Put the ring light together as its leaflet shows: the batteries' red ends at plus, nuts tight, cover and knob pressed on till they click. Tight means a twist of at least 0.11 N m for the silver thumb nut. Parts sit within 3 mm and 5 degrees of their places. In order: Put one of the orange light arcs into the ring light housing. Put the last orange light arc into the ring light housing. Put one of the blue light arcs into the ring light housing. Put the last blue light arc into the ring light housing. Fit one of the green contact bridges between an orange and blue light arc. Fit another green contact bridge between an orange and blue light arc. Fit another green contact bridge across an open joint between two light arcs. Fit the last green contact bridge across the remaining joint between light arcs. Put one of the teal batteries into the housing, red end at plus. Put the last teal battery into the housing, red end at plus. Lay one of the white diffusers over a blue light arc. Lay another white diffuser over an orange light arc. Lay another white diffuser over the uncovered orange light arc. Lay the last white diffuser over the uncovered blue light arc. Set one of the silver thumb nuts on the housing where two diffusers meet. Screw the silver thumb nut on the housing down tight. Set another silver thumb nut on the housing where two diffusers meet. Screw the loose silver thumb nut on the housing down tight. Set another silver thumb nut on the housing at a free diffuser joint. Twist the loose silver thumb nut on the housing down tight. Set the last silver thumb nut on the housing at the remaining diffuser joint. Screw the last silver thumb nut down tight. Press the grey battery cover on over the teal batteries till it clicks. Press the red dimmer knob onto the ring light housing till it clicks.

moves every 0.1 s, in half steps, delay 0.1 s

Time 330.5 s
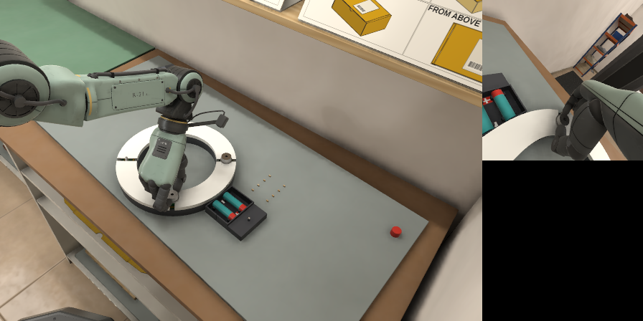C546 R469675388500600500476500403017t522530629i523579631m508554576r487550567e417583363

R499502498499434498500m500499506r500499506
R499502498499434498500t500502500m500500507
R501500497499432498500m500500507r500499507
R501500497501432497500m500500507r500499506
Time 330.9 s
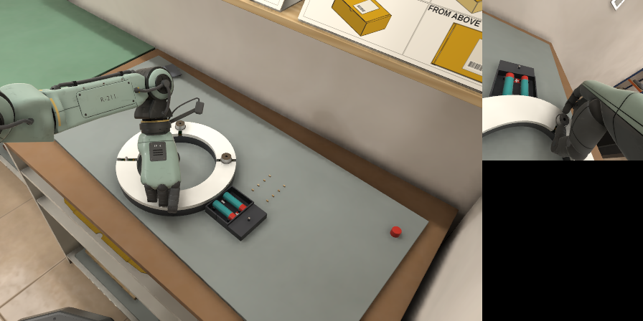C546 R469675388499600500520500402016t522532629i523580631m508553582r487549573e407588357

R500500500502434499500m500499506r500499505
R502500499502434499500
R502502499501432497500
R502502499501432497500r500500501
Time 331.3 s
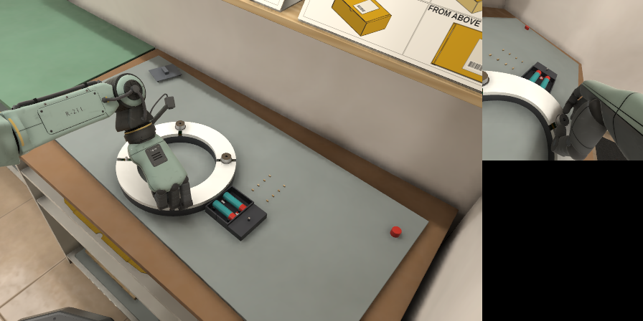C546 R469675387499600500571500430015t522532629i523580631m508552589r487548579e393593342

R502500499501434497500
R502500499502434499500
R502502499502434499500
R502500499501438497500
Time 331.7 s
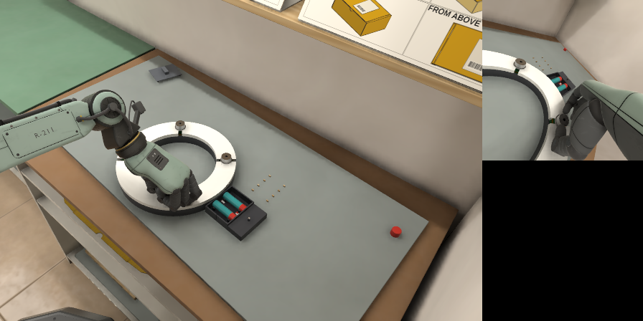C546 R470675387499600499595500468015t522532629i523580631m508552589r487548580e386594333

R500500500502442499500
R501502502502448499500
R503502501502454499500
R502500499503458501500
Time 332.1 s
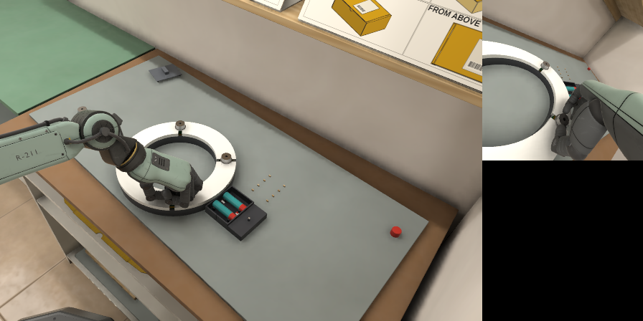C546 R470675387500600499599500515015t522532629i523580631m508552589r487548580e378594325

R503498501503460501500
R501500502502462499500
R500502500502462499500
R502500499502462499500
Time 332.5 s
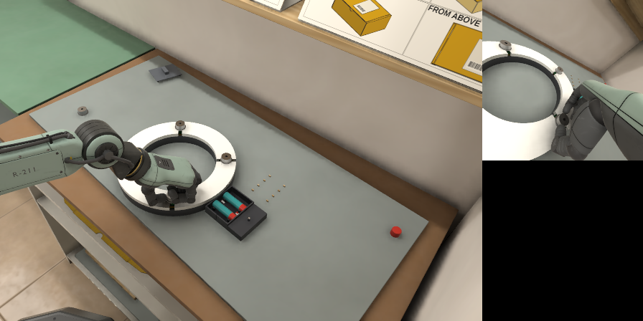C546 R470675388500600500590500544015t522532629i523580631m508552589r487548580e376594325

R502500499500462500500
R501500502500462500500
R501500502500462500500
R501500502500460500500
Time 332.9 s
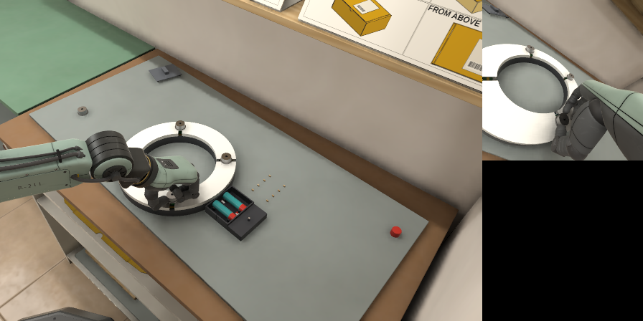C546 R470675388500600500573500569015t522532629i523580631m508552589r487548580e378594327

R501500502500458500500
R500500500500454500500
R503498501501450502500
R501500502501444502500
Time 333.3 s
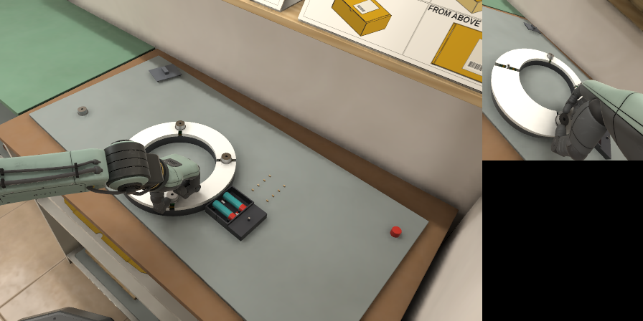C546 R470675388500600500544500590015t522532629i523580631m508552589r487548580e384594330

R501500502500440500500
R501500502500436500500
R501500502499434503500
R501500502499432503500
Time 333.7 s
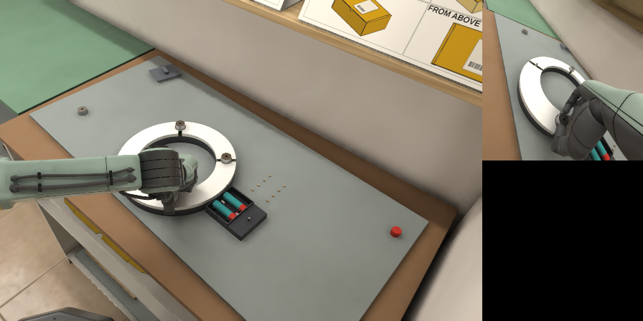C546 R470675389501600501497499600015t522532629i523580631m508552589r487548580e397593334

R498500501498432501500
R498500501498432501500
R498500501499434503500
R498500501497434503500
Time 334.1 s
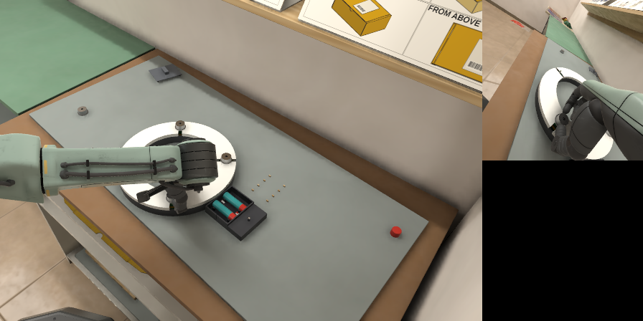C546 R470675389501600501448499585015t522532629i523580631m508552589r487548580e413589340

R498500501496440501500
R498500501498454501500
R500500500498472501500
hold
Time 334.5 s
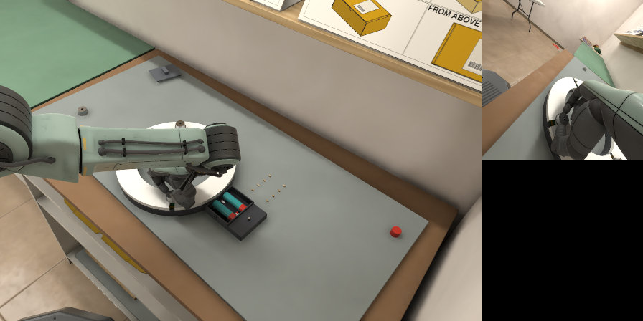C546 R470675389500600501422500562015t522532629i523580631m508552589r487548580e423585345

R499500498498498501500
hold
R500500500
Rt500503500i500497500
R500500500500502500500t500505500i500495500
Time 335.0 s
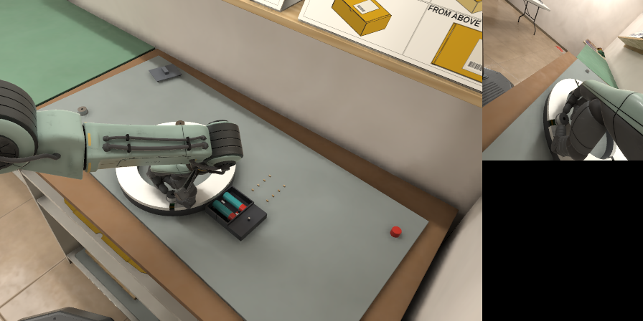C546 R470675389500600500421500561014t522533629i523580631m508552589r487548580e423585345

R500500500500504500500i500495500
R500500500500504500500t501501500i501495500
R500500500500504500500t500499499i500498499
R500500500500504500500t501503497i501495497m500500498r500500498
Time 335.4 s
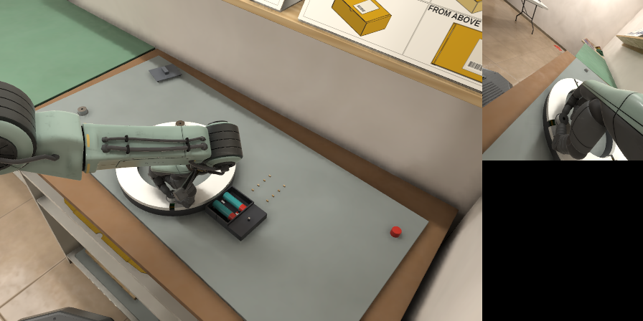C546 R470675389500600500423500563010t522534629i524576631m508552589r487548580e423585345

R500500500500510500500t501508496i501492495m500500496r500500496
R502500499500524500500t501509496i502490495
R501498497500540500500t501510497i502489495m500500496r500500496
R501498497499556498500m500500496r500500497
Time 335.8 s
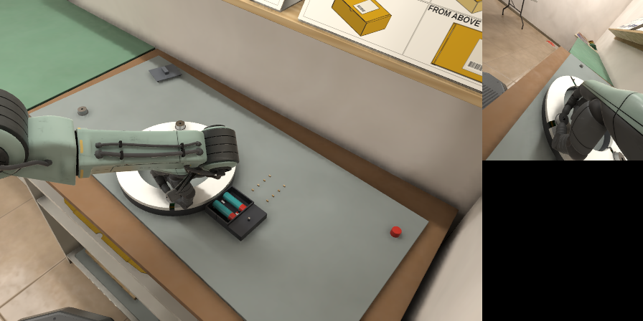C546 R470675389500600500436500577009t522536628i524576631m508553585r487548575e418587342

R501500497499564498500m500500496r500500497
R501500497502566499500m500500496r500501497
R501500497502568499500
R499500498499568498500m500500496r500501497
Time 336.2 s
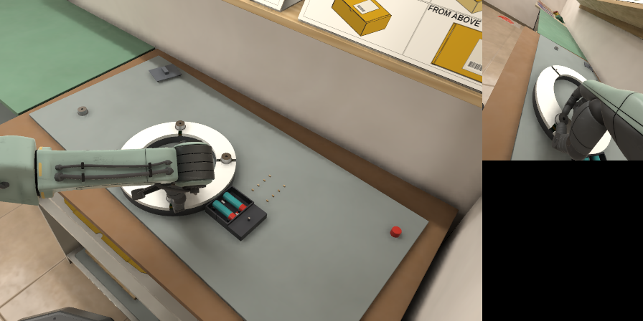C546 R471675389499600500481500598009t523536628i523576631m508553579r487549571e403592336

R499500498499568498500
R499500498499568498500m500501498r500501498
R499500498499566498500
R499500498499560498500m500501499r500502498
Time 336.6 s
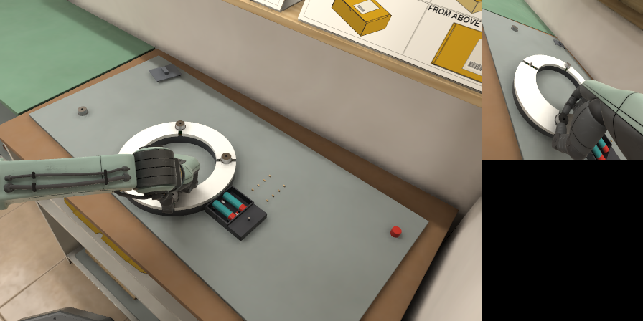C546 R471675388500600500532500595009t523536629i524575631m508553576r487550569e388594331

R499500498500556500500
R499500498500550500500
R498500501499544498500
R498500501499542498500
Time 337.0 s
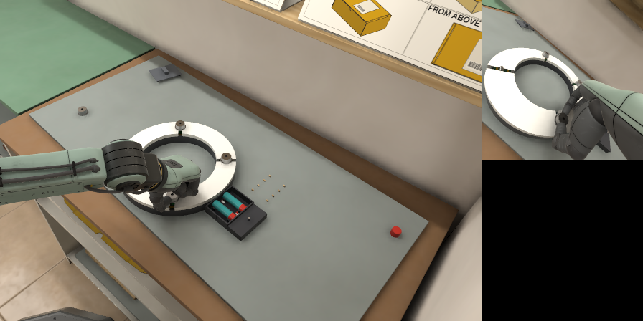C546 R471675388500600500566500575009t522536629i524575631m508554576r487552567e379594328

R498500501499540498500
R498500501500538500500
R498500501500538500500
R498500501498538501500
